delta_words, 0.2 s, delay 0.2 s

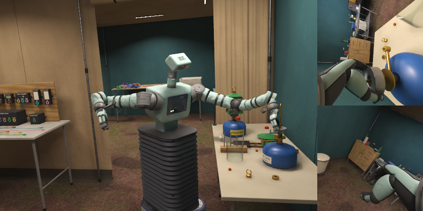R -301 336 1256, 26 93 -24, -1 -25 -97, 29, tips 12 18 104, 17 60 105, 4 60 105. L 661 433 1343, 40 87 -30, 60 0 80, 61, tips 13 -4 104, 18 -78 105, 4 -77 105. Base. Camera 638, -1 18 98, 100 7 0

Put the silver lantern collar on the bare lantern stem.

R right 0 open 1t500500500i500500500m500500500 L down 6 away 1 tipaway 0 close 15t500480498i499513500m501508500 B500500500
